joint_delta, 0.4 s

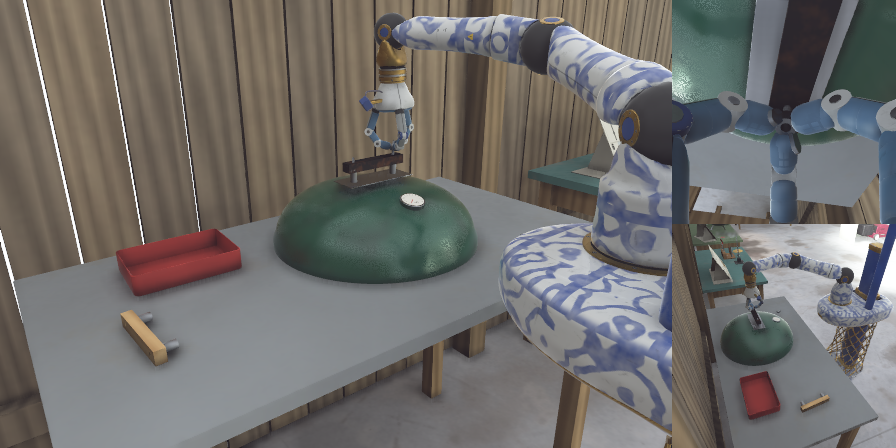R joints 34 75 85 59 105 -95 -136, 654 -53 201, -2 -2 -100, 95 -33 -1, 10, tips 0 -14 132, 13 7 131, -10 6 131. Torso joints 561. Base. Camera -258 720 481, 78 -52 -36, -56 -82 -3

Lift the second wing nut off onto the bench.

R493487504484508485493490t500502499i495498498m502499499 B500500500
